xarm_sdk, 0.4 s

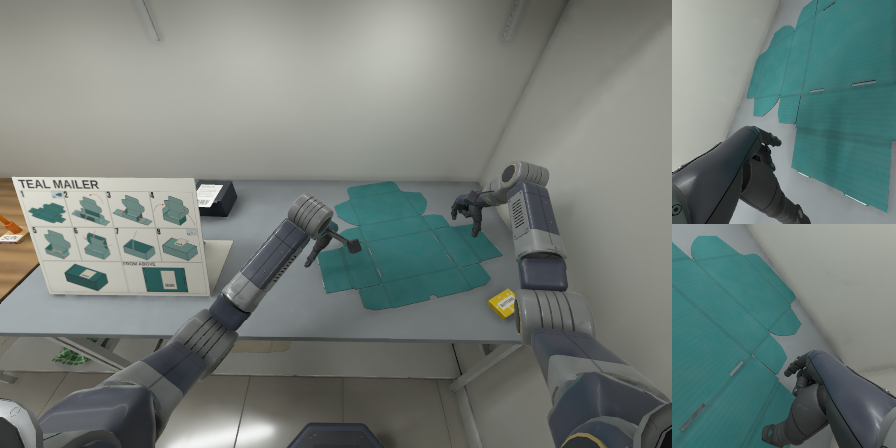R 658 -388 852, -12 -12 -99, 94 29 -15, 51, tips 15 2 125, 15 92 126, 6 44 74, -10 40 66, -22 39 60. L 560 49 846, -2 30 -95, -88 44 15, 72, tips 15 12 123, 15 -106 124, 6 -44 74, -10 -40 66, -22 -39 60. Base. Camera 116 -1 1396, 70 0 -71, 1 -100 0
right.set_servo_cartesian([657.7, -388.0, 851.7, -171.1, 4.3, 107.9])
right.set_gripper_position(454)
right.move_thumb(15.3, 1.7, 124.6)
right.move_index(14.8, 92.2, 125.6)
right.move_middle(6.1, 43.6, 74.5)
right.move_ring(-10.0, 40.1, 66.1)
right.move_little(-21.5, 39.1, 59.7)
left.set_servo_cartesian([559.6, 48.6, 846.2, 170.8, 14.9, -119.0])
left.set_gripper_position(637)
left.move_thumb(15.1, 12.3, 123.0)
left.move_index(15.4, -105.6, 123.8)
left.move_middle(6.4, -43.8, 74.4)
left.move_ring(-10.0, -40.2, 66.3)
left.move_little(-21.6, -39.1, 59.8)
base.move(0.0, 0.0, 0.0)

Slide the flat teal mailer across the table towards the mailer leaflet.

right.set_servo_cartesian([672.6, -399.7, 845.4, -171.1, 4.9, 109.0])
right.move_thumb(15.3, 1.4, 124.6)
right.move_index(14.5, 91.9, 125.4)
right.move_middle(6.1, 43.6, 75.0)
right.move_ring(-10.0, 40.1, 65.7)
right.move_little(-21.1, 38.9, 59.8)
left.set_servo_cartesian([559.4, 48.8, 846.4, 170.8, 14.9, -119.0])
left.move_thumb(15.0, 12.0, 123.1)
left.move_index(15.4, -105.7, 123.9)
left.move_middle(6.6, -43.9, 74.7)
left.move_ring(-10.3, -40.0, 67.1)
left.move_little(-20.6, -38.3, 59.9)
